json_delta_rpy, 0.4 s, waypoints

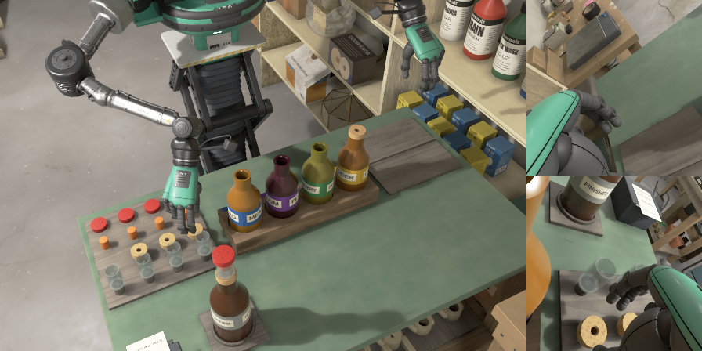R 553 -283 82, -1 -1 -100, 83 -55 0, 49, tips 15 15 125, 24 78 125, 7 78 125, -10 40 66, -21 39 60. L 521 342 257, 0 -1 -100, -100 -7 0, 53, tips 15 -13 124, 24 -80 126, 7 -81 125, -10 -40 66, -22 -40 59. Base. Camera 1367 -437 1043, -65 27 -71, 41 91 -3

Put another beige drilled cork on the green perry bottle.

{"right": {"position": {"x": -3.6, "y": -1.3, "z": -26.7}, "thumb": {"thumb_x": 0.0, "thumb_y": 0.5, "thumb_z": 0.0}, "index": {"index_x": 0.0, "index_y": 0.2, "index_z": 0.0}, "middle": {"middle_x": 0.0, "middle_y": 0.1, "middle_z": 0.0}, "ring": {"ring_x": 0.0, "ring_y": 0.0, "ring_z": -0.1}, "little": {"little_x": 0.2, "little_y": -0.1, "little_z": 0.0}}, "left": {"position": {"x": 0.1, "y": -0.1, "z": -0.1}, "grip": 0.56, "thumb": {"thumb_x": -0.1, "thumb_y": -0.1, "thumb_z": 0.0}, "index": {"index_x": 0.0, "index_y": -0.3, "index_z": 0.0}, "middle": {"middle_x": 0.0, "middle_y": -0.2, "middle_z": 0.0}, "ring": {"ring_x": 0.0, "ring_y": 0.3, "ring_z": -0.5}, "little": {"little_x": 0.1, "little_y": 0.0, "little_z": 0.0}}}
